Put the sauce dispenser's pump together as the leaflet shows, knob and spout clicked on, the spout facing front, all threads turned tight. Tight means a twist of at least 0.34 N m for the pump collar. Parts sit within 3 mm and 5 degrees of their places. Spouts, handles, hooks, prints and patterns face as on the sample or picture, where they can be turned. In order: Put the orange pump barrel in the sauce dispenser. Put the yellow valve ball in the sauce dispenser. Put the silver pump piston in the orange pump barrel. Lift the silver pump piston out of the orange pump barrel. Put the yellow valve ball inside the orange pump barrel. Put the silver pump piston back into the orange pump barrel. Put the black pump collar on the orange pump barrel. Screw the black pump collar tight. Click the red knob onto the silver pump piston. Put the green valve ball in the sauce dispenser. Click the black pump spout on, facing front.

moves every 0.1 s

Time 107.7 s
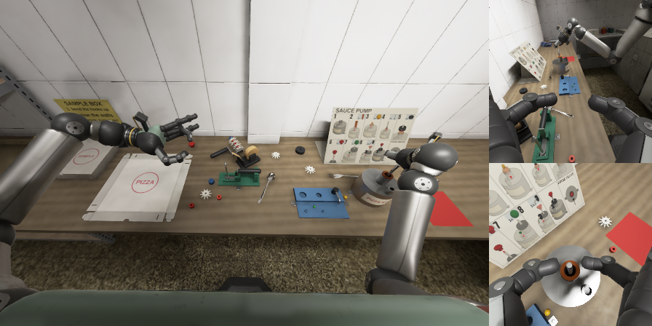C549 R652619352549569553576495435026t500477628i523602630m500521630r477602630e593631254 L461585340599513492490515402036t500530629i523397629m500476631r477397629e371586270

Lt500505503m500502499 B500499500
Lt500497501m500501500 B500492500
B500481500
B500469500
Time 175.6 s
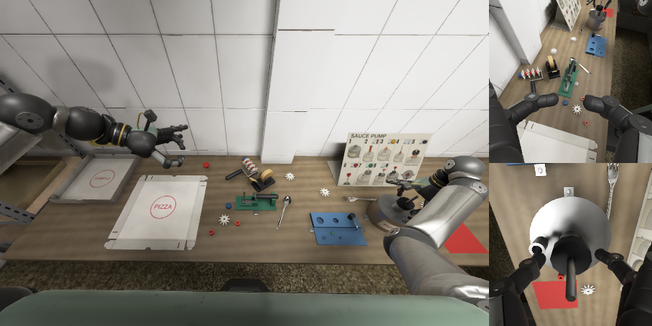C549 R671659330500600499486501599066t500457644i523601630m500541647r477603629e606615275 L456591338580558517521500402029t500525629i523399630m500478631r477397629e362568262

R499499499500447500500
R500499499500447500500
R500499499500446500500
R499499499500446501500
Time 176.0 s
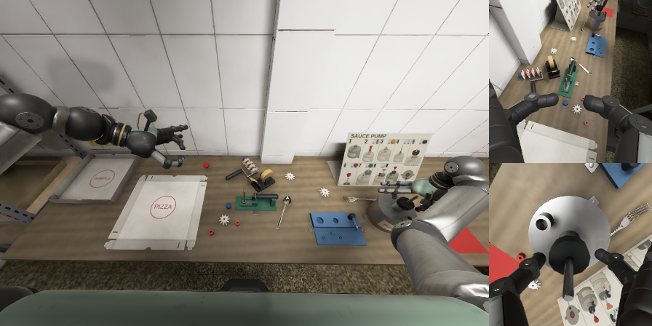C549 R672660330500600499418500557066t500457644i523601630m500541647r477603629e609610277 L456591338580558517521500402029t500525629i523399630m500478631r477397629e361568262

R499499499500447500500
R500498499500447500500e505494501
R499499499500446500500e501499500
R499499499500446500500e501500500
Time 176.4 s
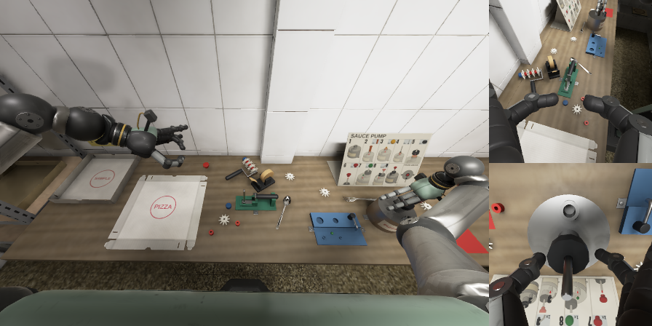C549 R672660330499600499401499489066t500457644i523601630m500541647r477603629e612607278 L456591338580558517521500402029t500525629i523399630m500478631r477397629e361568262

R499498499500447500500e501499500
R499498499501446500500e500499500
R499499499501450500500e501499500
R499499498500469499500
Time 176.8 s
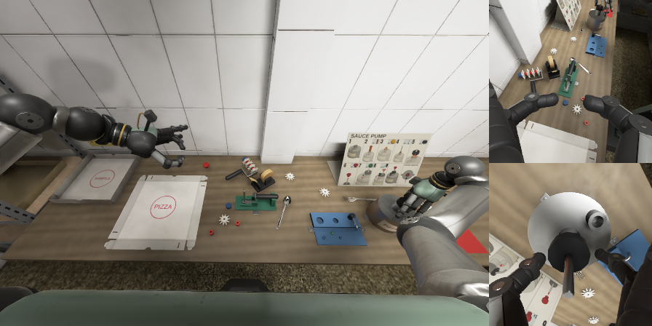C549 R671660330499600499442499419066t500457644i523601630m500541647r477603629e612607278 L456591338580558517521500402029t500525629i523399630m500478631r477397629e361568262

hold
R500499499500498500500
hold
hold
